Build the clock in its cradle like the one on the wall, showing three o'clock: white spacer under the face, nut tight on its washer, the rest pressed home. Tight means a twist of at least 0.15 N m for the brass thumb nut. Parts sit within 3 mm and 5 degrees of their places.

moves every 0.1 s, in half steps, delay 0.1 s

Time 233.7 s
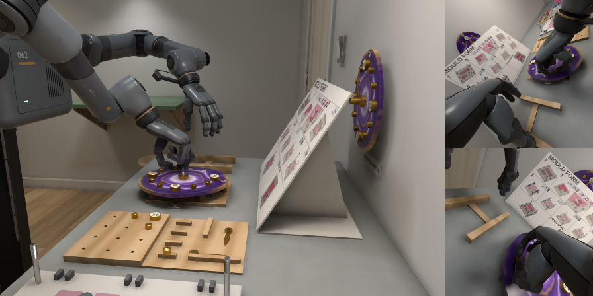C514 R468576471500600500600500498002t516532607i525558609m506545563r486543556e417483397 L480557514500600500432500573082t517503624i528404624m506404625r483404621e420494607

R500484500t500496500i500505500m500499504r500498504
R498472496t501498500m500498507r500497506
R498462480500496500500m500498507r500498507e472470480
R499458460500492500500m500500506r500499506e455466466
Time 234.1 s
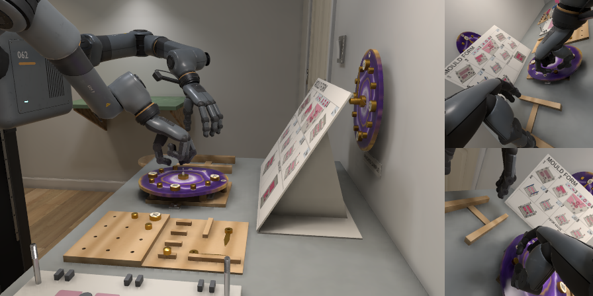C514 R468573471500600500600500498008t517529607i525563609m506544567r487541560e415481396 L480557514500600500432500573082t517503624i528404624m506404625r483404621e420494607

R497468431500486500500m500501505r500500504e433476446
R494484405500482500500r500500503e415490431
R493496394500480500500e408500433
R493506394500476503500m500500501e409502444
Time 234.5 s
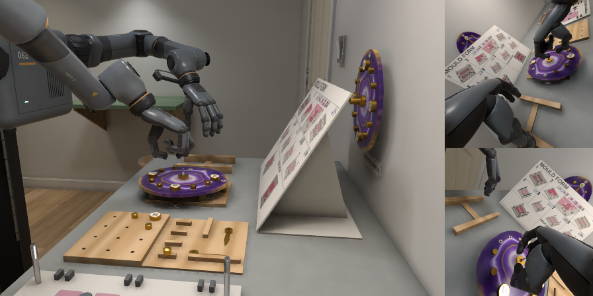C514 R468566457501600500600499508009t517529607i525564609m506544574r487540566e401476385 L480557514500600500432500573082t517503624i528404624m506404625r483404621e420494607

R495512395500474503500
R496514397500474500500e418516462
R496518397500474500500e427522469
R496522397500474500500e441516480
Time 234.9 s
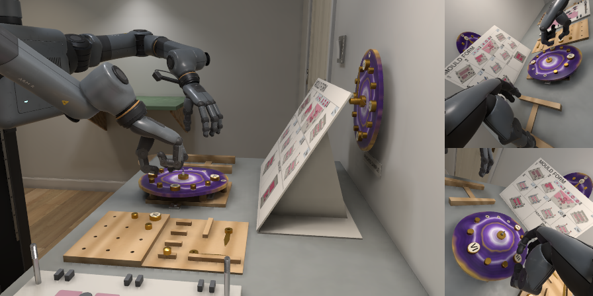C514 R466568434500600500596500526009t517529607i525564609m506544575r487540567e382478374 L480557514500600500432500573082t517503624i528404624m506404625r483404621e420494607

R495528398500476500500e456514487
R495532401499480502500e472508493
R497536415499484502500e490506497
R498536436500486500500e500510497
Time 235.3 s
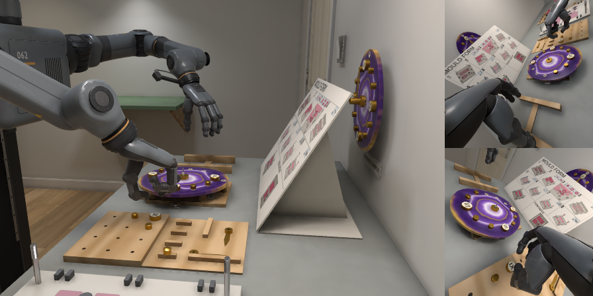C514 R465574411500600501591500542009t517529607i525564609m506544575r487540567e372481371 L480557514500600500432500573082t517503624i528404624m506404625r483404621e420494607

R499534463
R499530486
R498518499497498500500
hold
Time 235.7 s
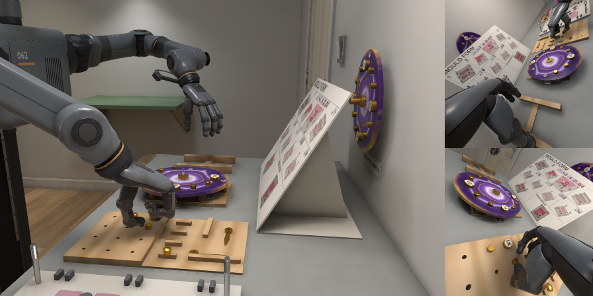C514 R465581401500600501588499548009t517529607i525564609m506544575r487540567e373483371 L480557514500600500432500573082t517503624i528404624m506404625r483404621e420494607

hold
hold
R500502497t500502500i500497500
R500504497t500505500i499495500
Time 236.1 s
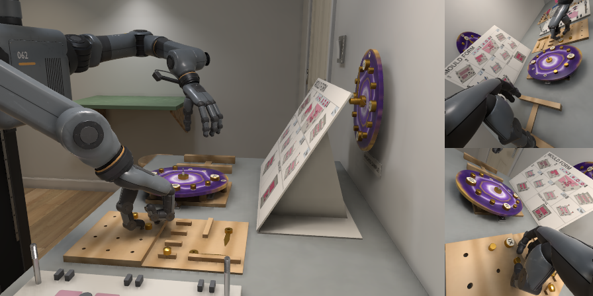C514 R465582402500600500587500548009t517529607i525564609m506544575r487540567e373483371 L480557514500600500432500573082t517503624i528404624m506404625r483404621e420494607

Ri500495500
Ri499495500
Rt500502500i499495500
Rt500499500i500498499
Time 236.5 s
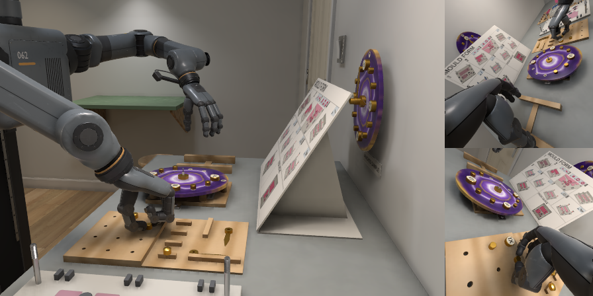C514 R465583401500600500587500548002t517533608i525558609m506544575r487540567e373484371 L480557514500600500432500573082t517503624i528404624m506404625r483404621e420494607

Rt501503498i500496497m500500498r500500498
Rt502507496i500494495m500500497r500500497
Rt502508496i500494496m500500497r500500497
Rt501509497i499491496m500500497r500500497
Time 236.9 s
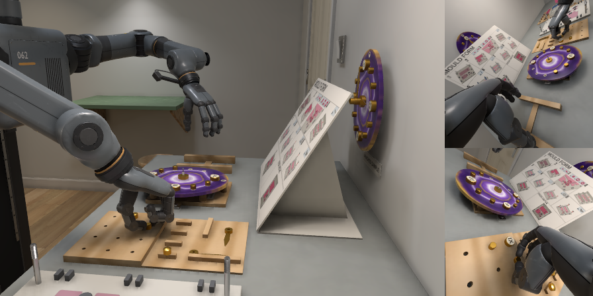C514 R465583401500600500587500548001t517533607i525556608m506544573r487540565e373484371 L480557514500600500432500573082t517503624i528404624m506404625r483404621e420494607

R499490502m500500497r500500497
R499480502m500500497r500500497
R500470500m500500497r500500497
R500462503
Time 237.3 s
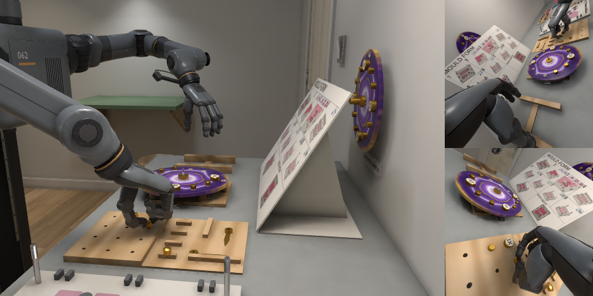C514 R465580401500600500588500548000t516533607i525556609m506544569r487540561e372483371 L480557514500600500432500573082t517503624i528404624m506404625r483404621e420494607

R506456521t503509496m500500497r500501497
R514456543
R523462567i499491494m500500497
R530466586m500501498r500501499
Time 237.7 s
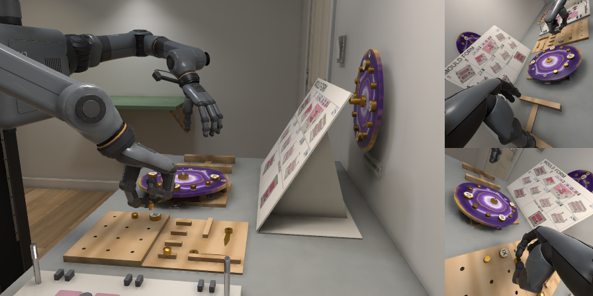C514 R466572406500600500588500548000t516533607i525556610m506544566r487541558e370481371 L480557514500600500432500573082t517503624i528404624m506404625r483404621e420494607

R531472595e554488516
R531476598
R531480598
R531484598
